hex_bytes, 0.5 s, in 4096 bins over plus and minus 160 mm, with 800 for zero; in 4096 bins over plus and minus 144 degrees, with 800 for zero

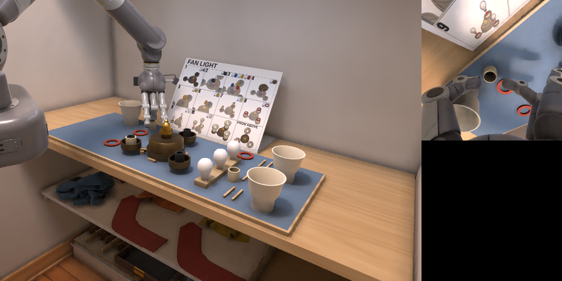R -202 377 1136, 0 100 0, 29 0 -96, 40, tips 0 -33 158, 30 122 159, 0 30 160, -30 125 157. Base. Camera 440, 2 38 93, 100 -6 0

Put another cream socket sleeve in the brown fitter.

8007EC87B800800800BCD800800800800800800800800800800800800800800800
